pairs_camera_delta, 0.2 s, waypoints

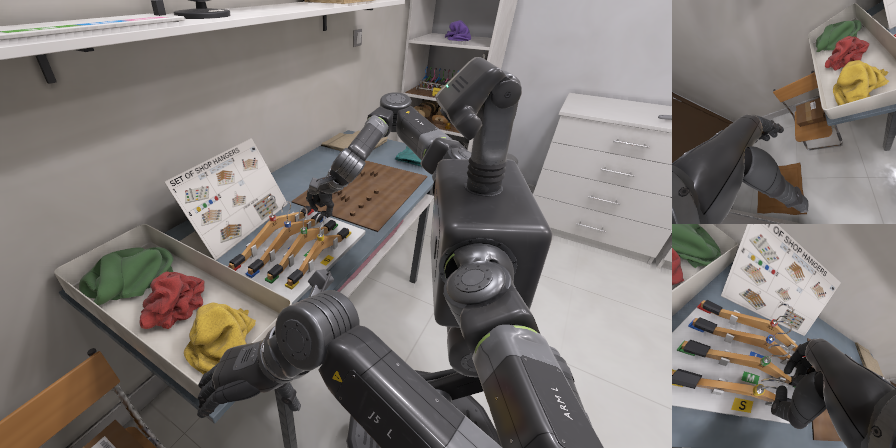R -48 -31 1122, 1 82 57, -68 -41 61, 10, tips 17 29 106, 18 65 108, 7 43 74, -10 40 66, -21 39 59. L -119 254 535, 0 82 57, 98 10 -15, 96, tips 15 12 123, 21 -106 124, 4 -106 125, -13 -107 122, -28 -104 102. Base. Camera 806, 0 -82 -57

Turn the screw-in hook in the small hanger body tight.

R: position x=-1 y=-1 z=+2 rotation rx=+0.0 ry=-22.9 rz=-15.3 grip=+1 thumb thumb_x=+1 thumb_y=+0 thumb_z=+0 index index_x=+0 index_y=+0 index_z=+0 middle middle_x=+0 middle_y=+0 middle_z=+0 ring ring_x=+0 ring_y=+0 ring_z=-1 little little_x=+0 little_y=+1 little_z=-1 | L: position x=+0 y=+0 z=+0 rotation rx=-0.2 ry=-0.1 rz=+0.1 | base forward=+0 left=+1 turn_left=+0.0
